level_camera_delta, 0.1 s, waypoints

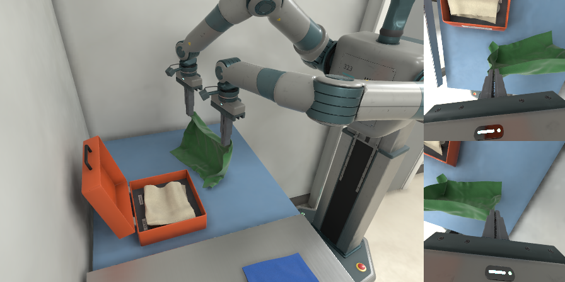R -82 566 1027, 0 100 0, -55 0 83, 3. L 58 564 816, 0 100 0, -55 0 83, 4. Base. Camera 749, 1 57 82, 100 -2 0

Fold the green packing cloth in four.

R524525516500500500498 L524526516500500500503 B500500500
